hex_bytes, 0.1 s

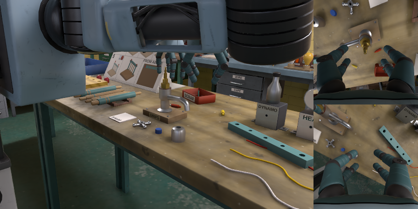R 125 132 675, 9 96 28, 95 0 -30, 35, tips 18 -26 131, 19 26 131, -19 26 131, -19 -25 131. L 47 161 877, 0 100 0, -41 0 91, 79, tips 18 48 131, 19 -47 131, -19 -47 132, -19 46 131. Base. Camera 1174, 0 30 95, 100 -1 0

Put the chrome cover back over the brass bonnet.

7B97618A180773C7F7AD48008008008008008008008008008008008008358B077F81384B64F469800800800800800800800800800800800800800800800
